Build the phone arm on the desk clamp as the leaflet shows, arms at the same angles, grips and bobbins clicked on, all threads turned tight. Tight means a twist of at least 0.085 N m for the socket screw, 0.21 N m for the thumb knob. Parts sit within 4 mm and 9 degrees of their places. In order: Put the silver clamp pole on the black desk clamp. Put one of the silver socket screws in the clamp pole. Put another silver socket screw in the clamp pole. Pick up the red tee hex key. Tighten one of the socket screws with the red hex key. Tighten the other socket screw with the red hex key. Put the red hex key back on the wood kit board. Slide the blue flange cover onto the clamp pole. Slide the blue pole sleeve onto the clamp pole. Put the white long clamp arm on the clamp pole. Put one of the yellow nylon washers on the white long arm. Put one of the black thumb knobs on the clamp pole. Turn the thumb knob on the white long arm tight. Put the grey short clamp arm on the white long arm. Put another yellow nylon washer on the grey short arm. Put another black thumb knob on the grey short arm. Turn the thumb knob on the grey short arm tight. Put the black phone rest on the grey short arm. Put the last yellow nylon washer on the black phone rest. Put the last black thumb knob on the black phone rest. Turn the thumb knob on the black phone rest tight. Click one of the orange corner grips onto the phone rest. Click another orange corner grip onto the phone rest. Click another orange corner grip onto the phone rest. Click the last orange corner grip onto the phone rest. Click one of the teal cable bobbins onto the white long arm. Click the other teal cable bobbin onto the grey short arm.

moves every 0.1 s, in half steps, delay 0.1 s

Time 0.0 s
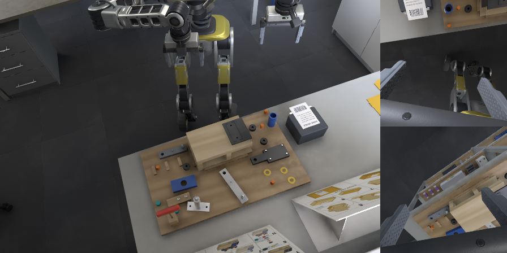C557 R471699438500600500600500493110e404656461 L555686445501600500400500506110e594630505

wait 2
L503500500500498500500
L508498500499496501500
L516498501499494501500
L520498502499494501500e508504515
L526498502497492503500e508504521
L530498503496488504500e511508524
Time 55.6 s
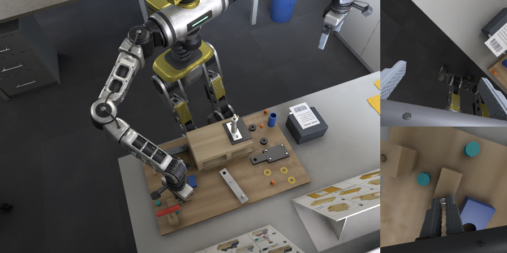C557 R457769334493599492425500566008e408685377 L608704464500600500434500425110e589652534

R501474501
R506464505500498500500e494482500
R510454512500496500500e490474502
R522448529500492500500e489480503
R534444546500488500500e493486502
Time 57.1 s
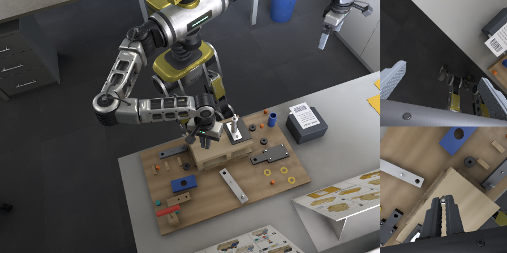C557 R486735370496599490407500536008e418673374 L608704464500600500434500425110e589652534

R559452575500478500500e573470495
R560452576501478499500e575470499
R557456573503478500500
R553464569501480501500
R544490558500482500500
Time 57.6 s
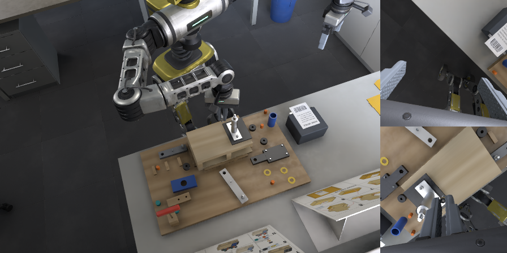C557 R503720392498599489401500513008e437666372 L608704464500600500434500425110e589652534

R534520543500486500500
R519556523
R509584511501498499500
R503592503
R500586500
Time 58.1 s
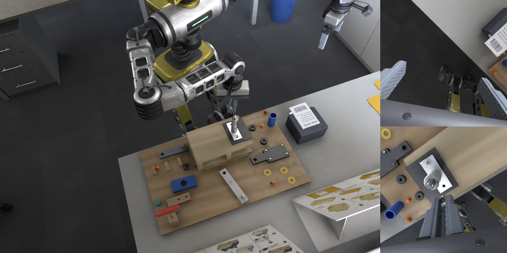C557 R511727402499599489400499504008e449670374 L608704464500600500434500425110e589652534

R500566500
R500544500
R500520500
hold
hold
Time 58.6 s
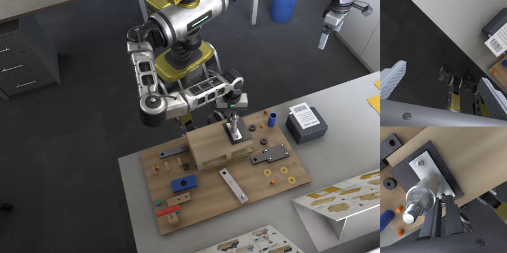C557 R511745402500599489400500503008e449678373 L608704464500600500434500425110e589652534

R500502500
R500506500
R500512500
R500512500e504498501
R500510500
R500508500
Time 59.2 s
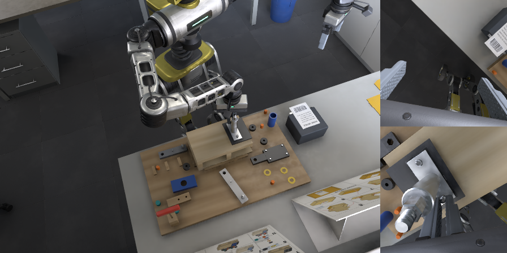C557 R511747402499599489400500503008e450679374 L608704464500600500434500425110e589652534

hold
R500502500
hold
hold
R500502500499500501516
hold
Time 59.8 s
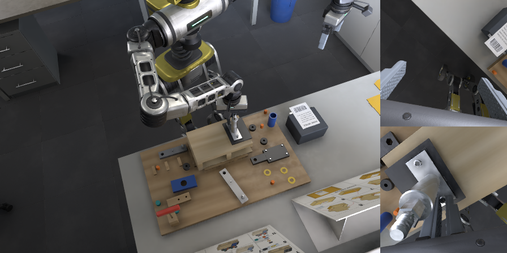C557 R511748402500599489400500503010e450679374 L608704464500600500434500425110e589652534

hold
hold
R500490500
R500474500
R500448500
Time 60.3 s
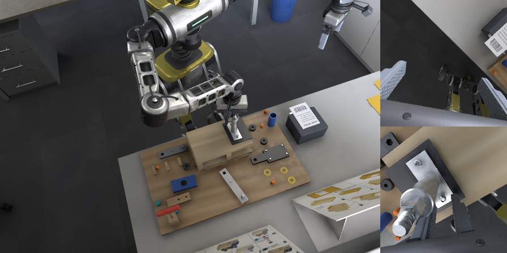C557 R511746402499599489400499503024e450678374 L608704464500600500434500425110e589652534

R500422500
R500402500
R500394500
R497398494501502501506
R491408486501504501500
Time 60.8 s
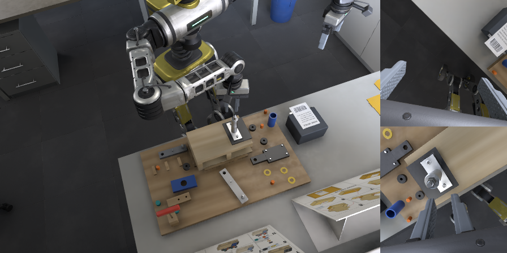C557 R511723402499599489400500503024e449668374 L608704464500600500434500425110e589652534

R479432469501512499500
R466466449501522499500
R453494428503528500500e432502493
R445512415503532500500e422510495
R442520410503536500500e419516498
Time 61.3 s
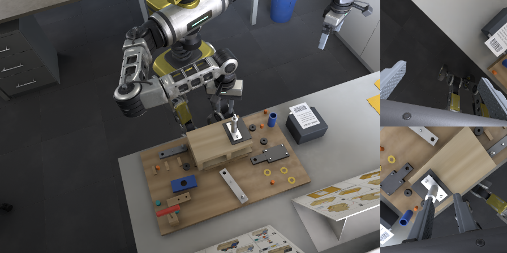C557 R502711389498600491402500521030e437662373 L608704464500600500434500425110e589652534

R441524408503536500500
R439524407503536500500
R441524408503536500500
R441522408501536499500
R441522408501536499500
